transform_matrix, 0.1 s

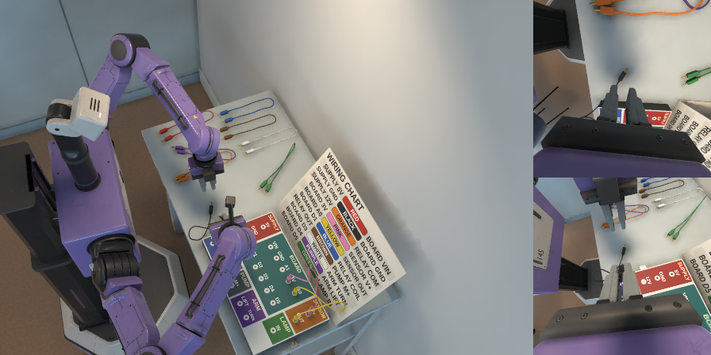R 372 -174 179, 0 71 -71, 100 0 0, 10. L 372 -22 130, 0 -8 -100, 100 0 0, 18. Base. Camera 206 -811 1454, 22 49 -84, 95 -32 6
right matrix: -0.006 1.000 -0.001 0.372 0.705 0.005 0.709 -0.174 0.709 0.004 -0.706 0.179; gripper: 0.010
left matrix: 0.003 1.000 -0.002 0.372 0.997 -0.003 -0.083 -0.022 -0.083 -0.002 -0.997 0.130; gripper: 0.018
base: 0.000 0.000 0.000

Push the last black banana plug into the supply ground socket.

right matrix: -0.006 1.000 -0.001 0.372 0.705 0.005 0.709 -0.174 0.709 0.004 -0.705 0.179; gripper: 0.000
left matrix: 0.002 1.000 -0.006 0.372 1.000 -0.002 -0.003 -0.012 -0.003 -0.006 -1.000 0.112
base: 0.000 0.000 0.001
